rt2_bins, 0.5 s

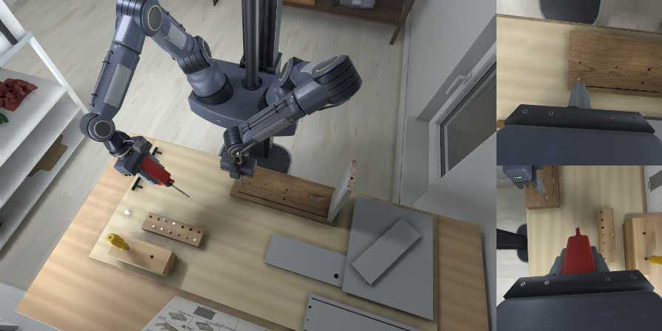R 536 -134 207, -1 46 -89, 100 2 0, 42. L 415 93 87, 0 1 -100, 0 100 1, 0. Base. Camera 856 280 988, -48 -17 -86, -30 95 -2

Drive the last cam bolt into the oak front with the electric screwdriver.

0 169 141 152 56 128 127 181 128 128 128 128 128 128 254 128 128 128
